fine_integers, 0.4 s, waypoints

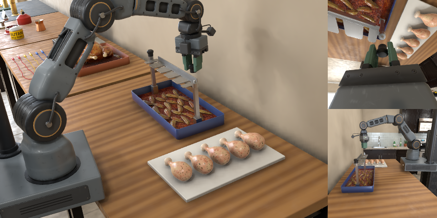R 575 161 248, 0 0 -100, 58 -82 0, 27. Base. Camera 91 -1060 734, 26 86 -44, 94 -33 -10
57517,16072,24750,29900,9500,-41,2654,0,0,0

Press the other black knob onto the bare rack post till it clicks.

57792,16239,24841,29878,9570,11,0,22,0,-4
